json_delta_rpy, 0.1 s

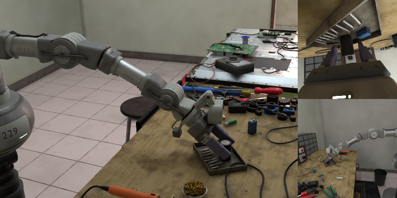R 843 249 39, 72 22 -66, -29 96 0, 66. Camera 1291 -693 637, -56 73 -39, 80 59 -5

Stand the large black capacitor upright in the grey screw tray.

{"arm": {"position": {"x": -6.4, "y": -2.0, "z": 10.6}}}
